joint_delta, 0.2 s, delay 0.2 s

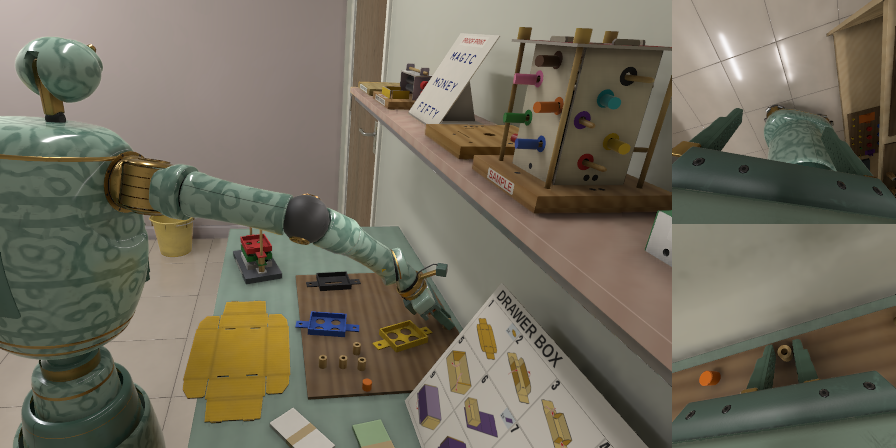R joints 81 81 -114 62 56 -35 -81, 402 -810 829, 30 -65 -70, -91 -42 0, 25. L joints 7 -3 -9 111 51 -142 63, 371 178 725, 0 0 -100, 0 -100 0, 110. Torso joints 297. Base. Camera -586 -897 1482, 85 34 -40, 38 -92 4

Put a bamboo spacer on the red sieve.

R505504503504505494492475 B500500500
